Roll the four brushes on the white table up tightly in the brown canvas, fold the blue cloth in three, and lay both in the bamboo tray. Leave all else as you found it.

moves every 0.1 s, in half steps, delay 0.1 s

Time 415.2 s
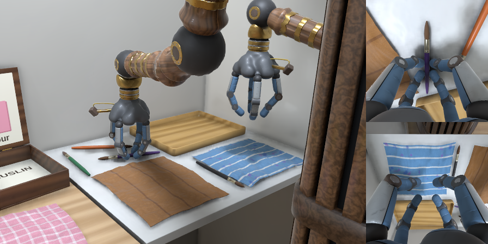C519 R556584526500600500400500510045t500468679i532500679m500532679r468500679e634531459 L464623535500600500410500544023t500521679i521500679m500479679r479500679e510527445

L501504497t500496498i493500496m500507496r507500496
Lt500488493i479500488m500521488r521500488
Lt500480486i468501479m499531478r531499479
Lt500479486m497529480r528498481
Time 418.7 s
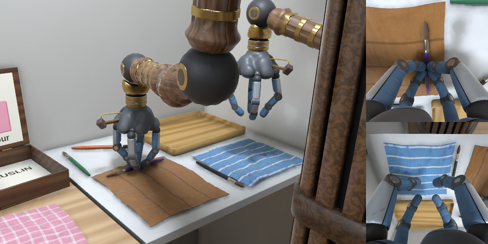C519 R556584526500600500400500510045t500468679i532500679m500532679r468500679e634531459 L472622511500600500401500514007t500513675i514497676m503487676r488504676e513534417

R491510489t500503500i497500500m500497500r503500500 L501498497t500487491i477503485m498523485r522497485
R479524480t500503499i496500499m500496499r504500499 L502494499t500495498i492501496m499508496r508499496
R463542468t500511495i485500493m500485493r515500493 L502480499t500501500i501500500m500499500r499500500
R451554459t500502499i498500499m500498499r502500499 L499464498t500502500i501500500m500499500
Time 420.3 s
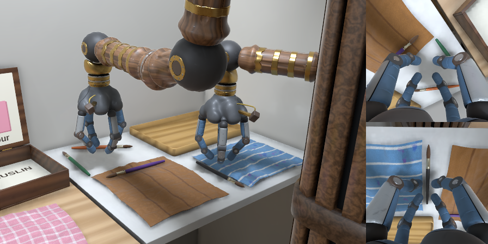C519 R532611506500600500400500509035t500472679i527500679m500527679r473500679e627533464 L445609513501600500431501428044t500532679i532499679m500468679r468500678e509531432

L437502507501436502500
L441502507501440502500
L455502506499454503500
L470500501498470501500
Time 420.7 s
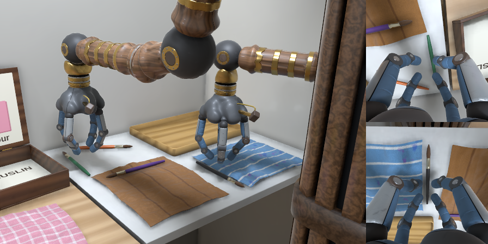C519 R532611507500600500400500509035t500472679i527500679m500527679r473500679e627533464 L430610515500600500473500404044t500532679i532499679m500468679r468500678e505527443

L487498501501484502500
L497498499
hold
hold
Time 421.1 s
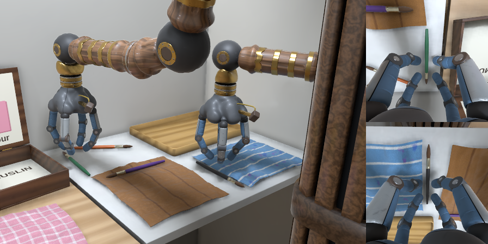C519 R532611507500600500400500509035t500472679i527500679m500527679r473500679e627533464 L426611515500600500488500401044t500532679i532499679m500468679r468500678e503526446

hold
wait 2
L503498501
hold
hold
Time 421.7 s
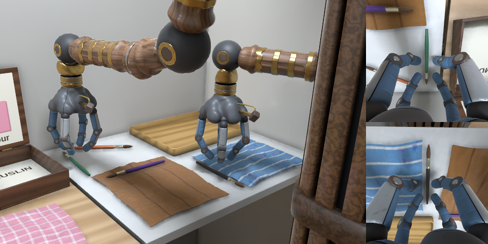C519 R532611507500600500400500509035t500472679i527500679m500527679r473500679e627533464 L426611516500600500487500401044t500532679i532499679m500468679r468500678e503526446

hold
R499516498500502500500 L500516500
R499536498 L498534501500502500500
R499544498 L498544501
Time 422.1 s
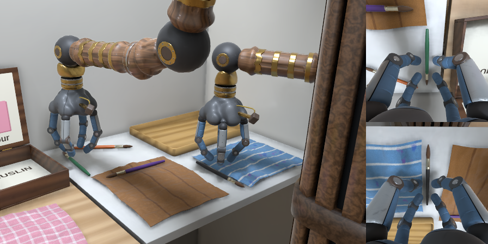C519 R532613506500600500400500510035t500472679i527500679m500527679r473500679e627533464 L426613516500600500487500401044t500532679i532499679m500468679r468500678e503526446

R499542498 L500542500
R499538498 L500536500
R502530499 L500528500
R503516498 L502514499
